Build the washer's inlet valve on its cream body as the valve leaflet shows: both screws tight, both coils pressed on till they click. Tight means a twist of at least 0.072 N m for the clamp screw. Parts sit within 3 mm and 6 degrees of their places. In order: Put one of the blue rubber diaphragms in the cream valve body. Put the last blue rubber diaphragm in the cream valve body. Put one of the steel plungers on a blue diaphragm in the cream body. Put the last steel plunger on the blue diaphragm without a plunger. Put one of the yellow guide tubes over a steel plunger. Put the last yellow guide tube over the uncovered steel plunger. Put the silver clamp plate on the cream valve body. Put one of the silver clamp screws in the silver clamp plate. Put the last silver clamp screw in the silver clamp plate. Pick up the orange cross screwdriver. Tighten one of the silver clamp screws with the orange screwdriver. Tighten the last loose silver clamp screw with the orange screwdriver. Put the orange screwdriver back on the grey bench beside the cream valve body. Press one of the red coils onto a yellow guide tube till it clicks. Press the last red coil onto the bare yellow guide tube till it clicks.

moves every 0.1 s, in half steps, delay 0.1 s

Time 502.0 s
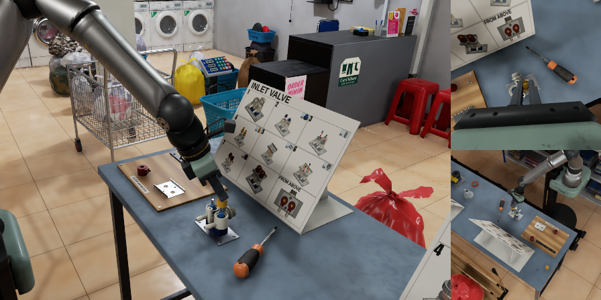C525 R499619447544589511524501403011e402513456

R500506500
R500512500
R500518500
R499522501
R499524501
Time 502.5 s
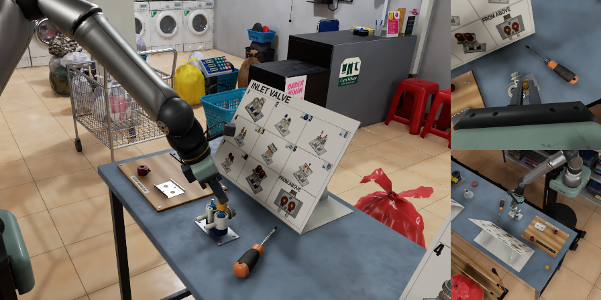C525 R499622446544589511524501403011e403514456

R500522500
R500516500
R500510500
R499506501
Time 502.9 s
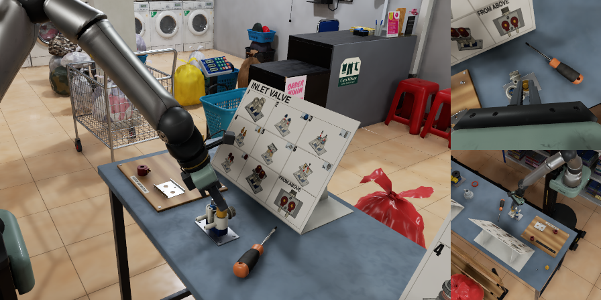C525 R499626446545589511524501403011e406515455

hold
hold
hold
R501502501500500500514
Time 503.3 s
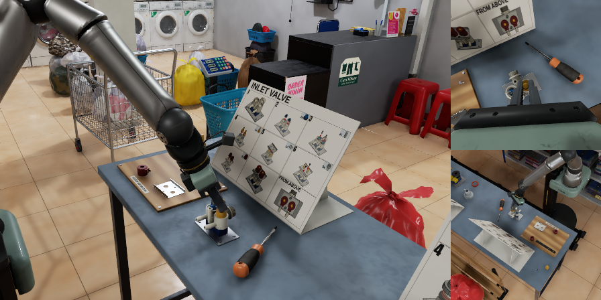C525 R498627446545589511524500403011e406516456

R501502501500500500505
R500500500
hold
hold
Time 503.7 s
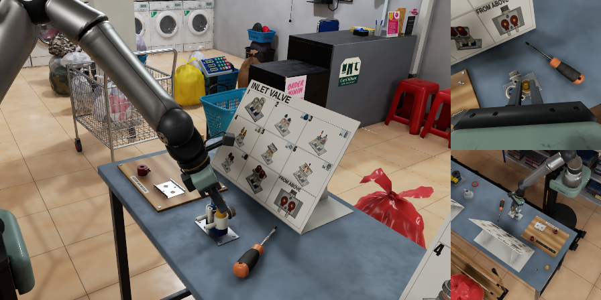C525 R498627447545589511524500403016e406516456

hold
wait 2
R500486500
R500470500
R500450506
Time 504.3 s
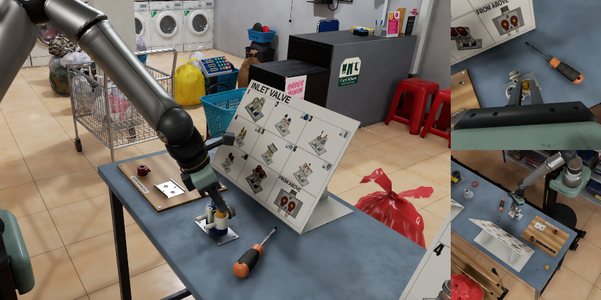C525 R499625446545589511524500403016e404515456

R499438514
R495450539500496500500
R492474566500494500500
R489496587499494501500
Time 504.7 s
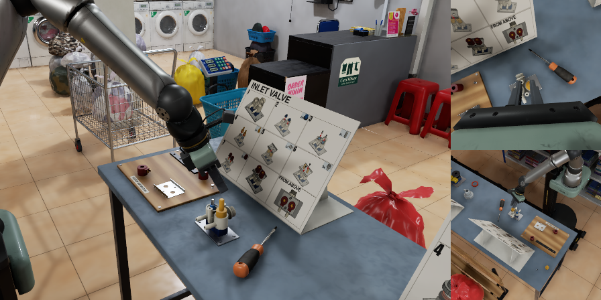C525 R498614453545589512526500403016e396512459

R487508600499492501526
R489512606500492500500
R489512606501492499500
R487512605500490500500
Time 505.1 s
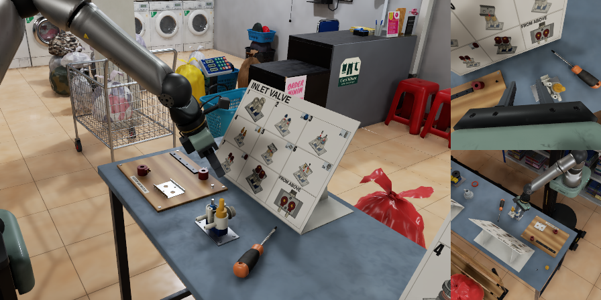C525 R495615475543589514531500405042e392516469

R487512605500492500500
R487512608500492500500
R485512607501490501500
R487512605501492499500
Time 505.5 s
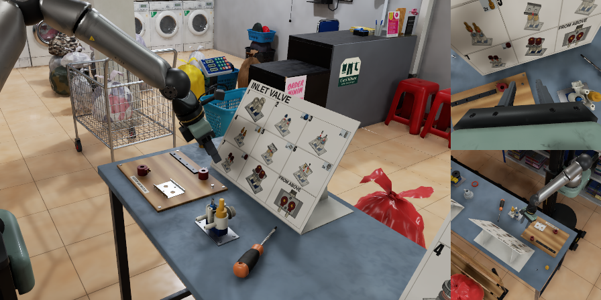C525 R492618499542589517538500407042e388522480

R488512604501492499500e489530539
R488512607500490500500e494532538
R488512604500492500500
R487512605501492499500
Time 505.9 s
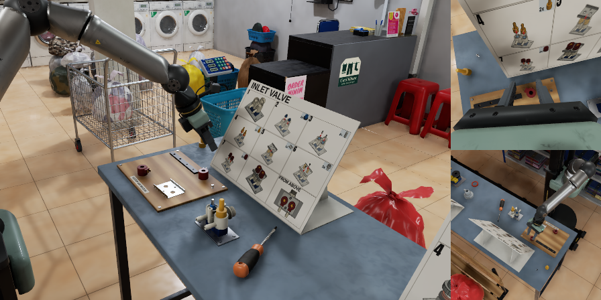C525 R489620523541589520544500410042e386530490

R487512608501490499500
R488510607501492499500
R487512605501492499500
R487512605501490499500
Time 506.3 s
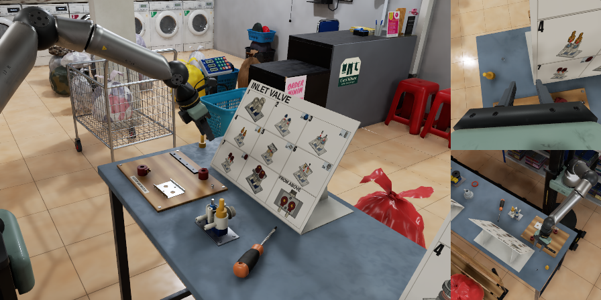C525 R485623547540589523549500413042e385541499

R490512603501492499500
R492516593501494499500e500574540
R491522575501494499500e492584542
R492528545e493560528
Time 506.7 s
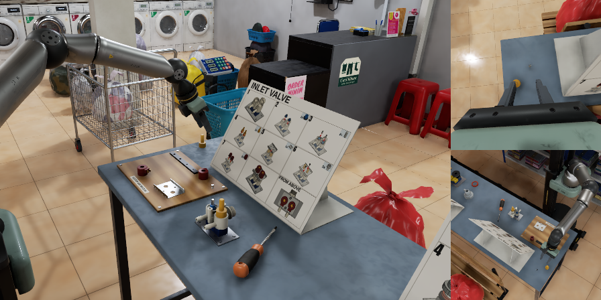C525 R483627568539588525554500416042e385558507

R498526515
R503514500
R501506499500498500500
R500500500
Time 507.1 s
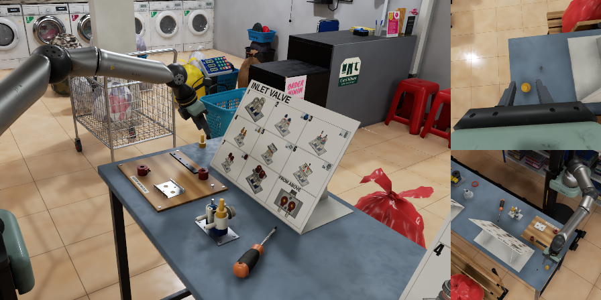C525 R482631572539588526555500416042e385561509

hold
hold
R494504500
R490512498
R492522499
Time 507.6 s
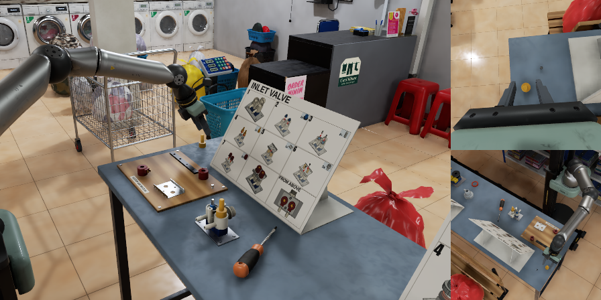C525 R482632572539588526555500417042e384561509

R497528500
R500530500
R500526500500500500481
R499518499
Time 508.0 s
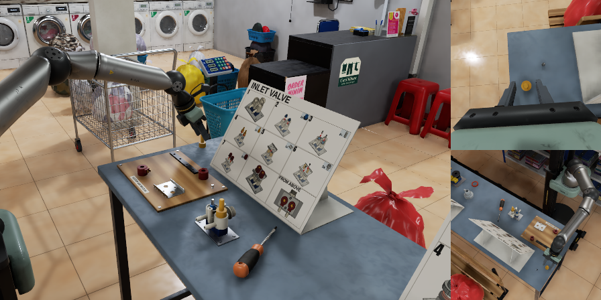C525 R481637572539588526555500417042e384563509

R500510500
R500504500
R500502500
hold
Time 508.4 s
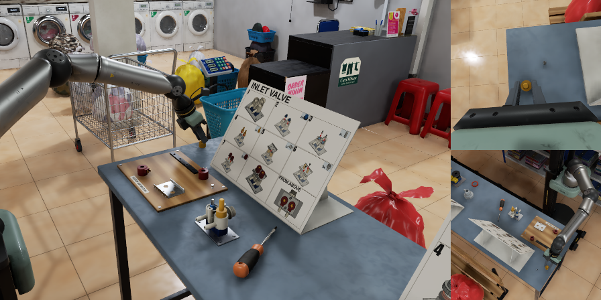C525 R481640572539588526555500417023e384564510

R500500500500500500477
R500500500
hold
hold
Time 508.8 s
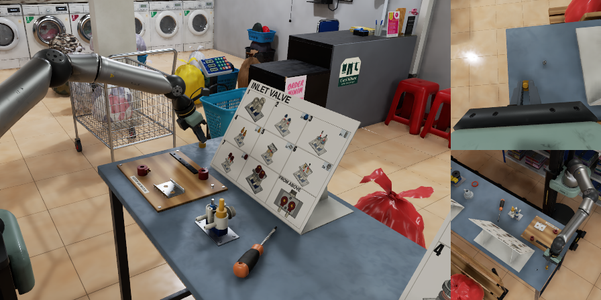C525 R481640572539588526555500417011e384564510

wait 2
R500486500
R500472497
R501456489
R502450472500502500500
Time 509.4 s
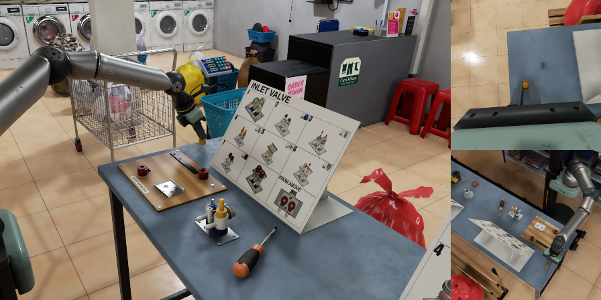C525 R481634571539588526555500417011e383561509

R505460442
R509476414500504500500
R512484399
R509486396499504501500e493446471
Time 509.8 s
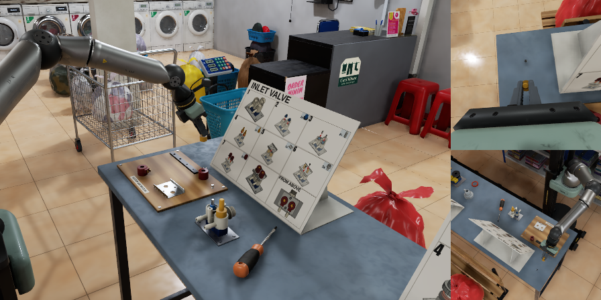C525 R483627553540588526554500416011e381547503

R511486394499506501500e496450471
R511486394499506501500e502448466
R511486394499506501500e508450461
R509486396e509454459
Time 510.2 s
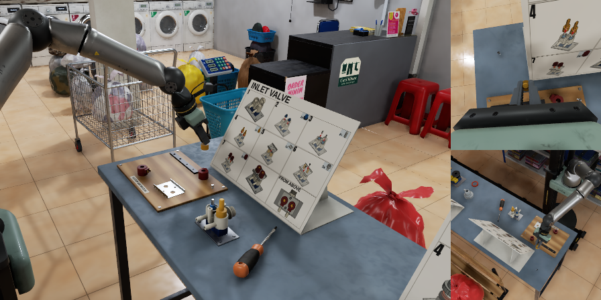C525 R485624530540588524550500413011e381536496

R509486396500504500500
R512486396500506500500
R512486396
R511486394500504500500
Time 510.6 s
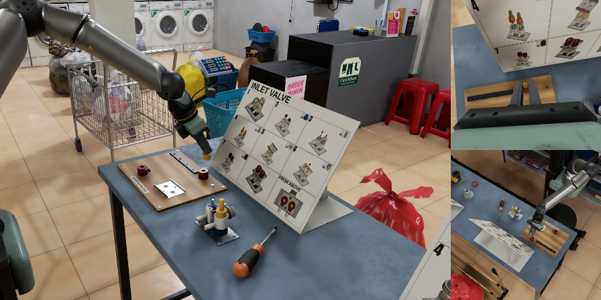C525 R487621509541588523547500412011e383528488

R511486394500506500500
R512486396499506501500
R512486396499504501500
R511486394500504500500
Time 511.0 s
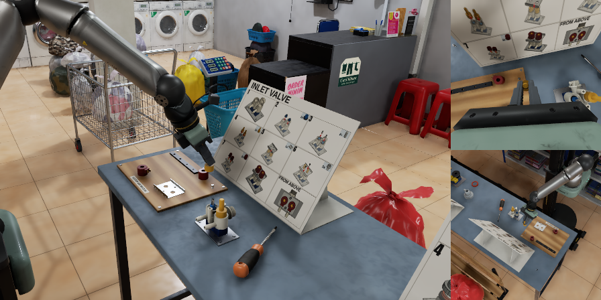C525 R490618483542588521544500410011e389518475

R509486396500504500500
R509488399500504500500
R510496408500504500500
R507504424500504500500
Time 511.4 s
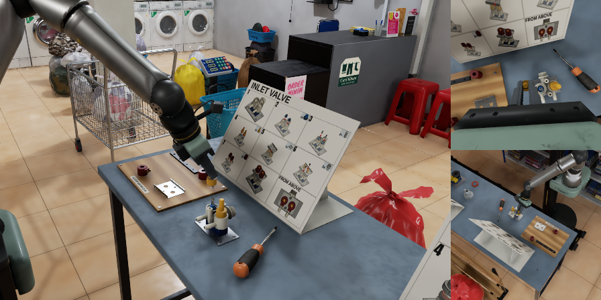C525 R493616460543588520541501409011e394514464

R504516456
R502522487
R500516500
R500506500
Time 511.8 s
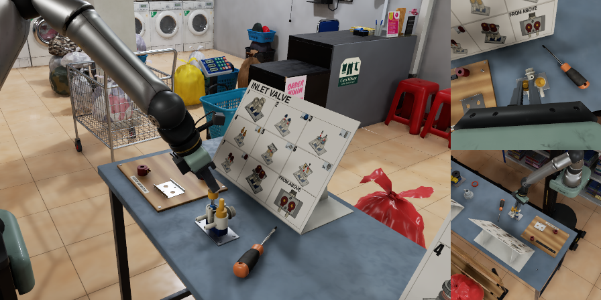C525 R493619455543588519540500408011e397514463

hold
hold
hold
R500504500
R500512500
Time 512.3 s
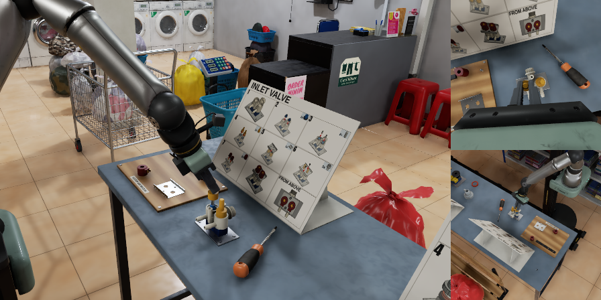C525 R493619454543588519540500408011e397515463

R500520500
R499524501
R500522500
R500520500
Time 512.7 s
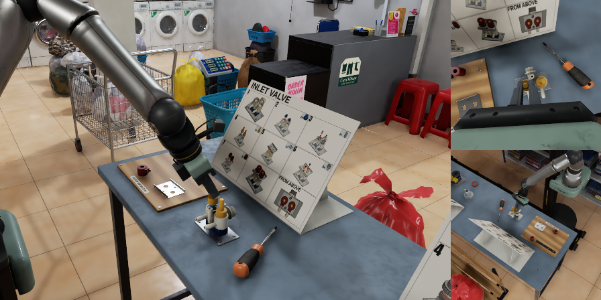C525 R493624455543588519540500408011e400516463

R500516500
R500510500
hold
hold
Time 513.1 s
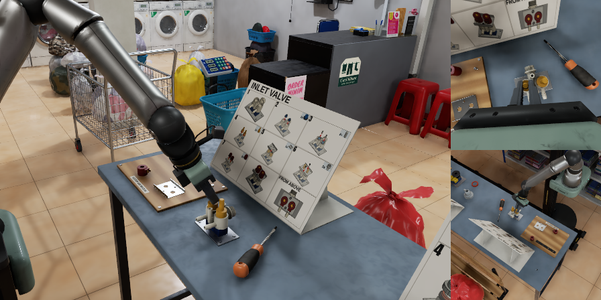C525 R493627454543588519540500408011e401517464

R499502501500500500514
R499502501500500500505
hold
hold
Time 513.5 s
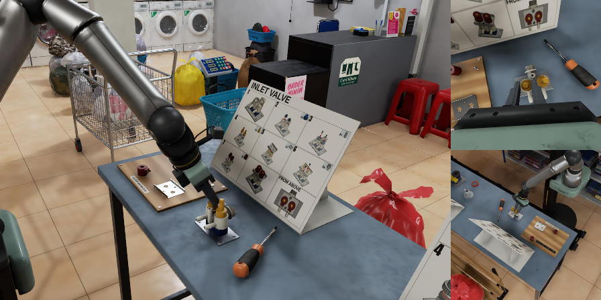C525 R493627455543588519540500408016e401517464

hold
hold
R500486500
R500470500
R499452501499498501500
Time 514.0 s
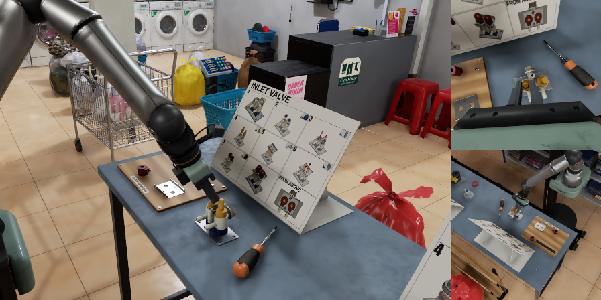C525 R493624455543588519540500408016e399516463

R497442505496494501500
R486454518487478501500
R474480531479462503500
R466506543473448505500
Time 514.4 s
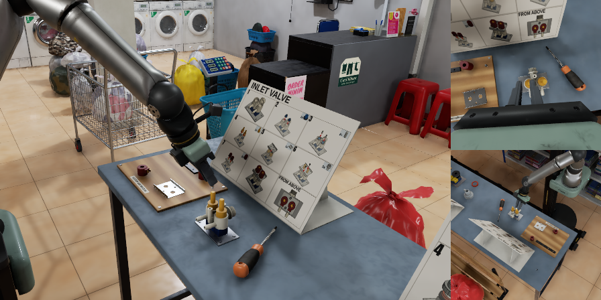C525 R490614458539590517555492417016e392513463

R460522551468438507500
R457528554468434507500
R454530554473432508540
R456530553474430510540
